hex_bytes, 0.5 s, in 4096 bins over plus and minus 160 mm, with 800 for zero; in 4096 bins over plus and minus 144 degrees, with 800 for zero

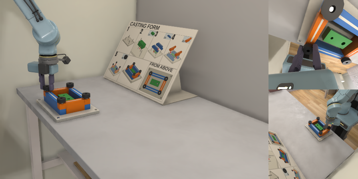R -300 321 970, 0 100 0, 96 0 -28, 26. Camera 390, 1 31 95, 100 -4 0

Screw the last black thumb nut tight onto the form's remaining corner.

7D37F58017FB8048E8FFA
